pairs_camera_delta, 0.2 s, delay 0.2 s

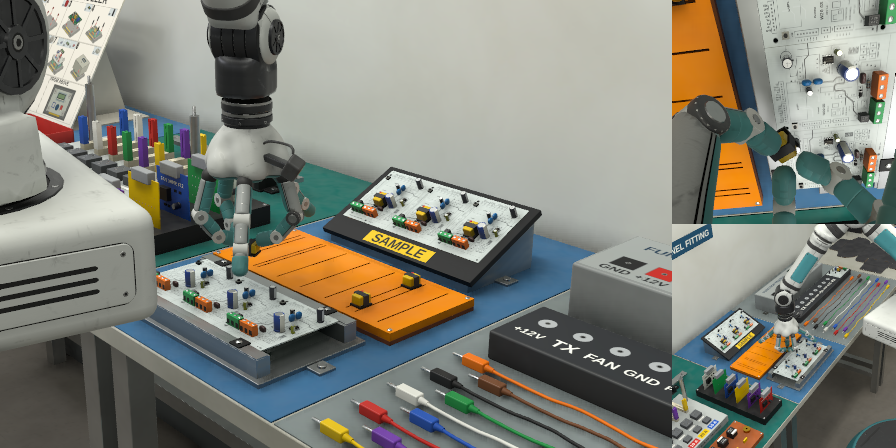R -106 23 1201, -1 95 32, -95 -11 29, 18, tips 0 -17 133, 111 -36 130, 10 14 133, -10 14 132, -112 -37 130. Base. Camera 488, 1 -94 -33

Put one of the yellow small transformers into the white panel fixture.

position x=-50 y=+0 z=+1 rotation rx=+0.1 ry=-33.4 rz=-11.9 grip=-4 thumb thumb_x=+0 thumb_y=+2 thumb_z=-1 index index_x=+0 index_y=+0 index_z=+0 middle middle_x=-1 middle_y=-2 middle_z=-1 ring ring_x=+1 ring_y=-2 ring_z=-1 little little_x=-2 little_y=+0 little_z=-2
